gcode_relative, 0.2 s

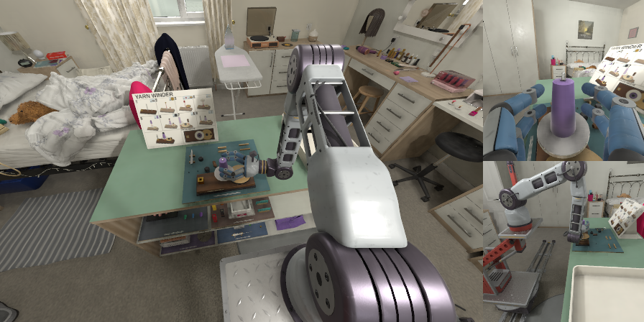R 695 174 922, 24 97 -1, 97 -24 3, 57, tips 18 -37 147, 18 36 147, -18 37 147, -18 -36 147. Base. Head -10 49. Camera 248 176 1456, 65 -11 -75, -17 -98 0

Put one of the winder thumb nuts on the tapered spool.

G91 G1 X-0.1 Y0.0 Z9.8 A0.0 B0.0 C0.0 S61.2
M100 (thumb) 0.0 -2.5 0.2
M100 (index) 0.0 3.8 0.1
M100 (middle) 0.0 2.5 -0.1
M100 (ring) 0.0 -3.5 0.0
